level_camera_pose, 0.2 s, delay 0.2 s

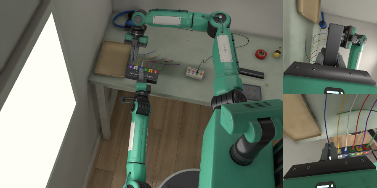R 14 1192 991, -11 87 -49, 97 0 -23, 5. L 52 1197 898, 0 0 100, -1 -100 0, 30. Camera 1314, 4 84 54, 100 -4 0
R503798498489587451597500477005 L513799475500500600499400500030

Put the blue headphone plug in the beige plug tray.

R496801512475589462583499444000 L513799475500500600499400500000
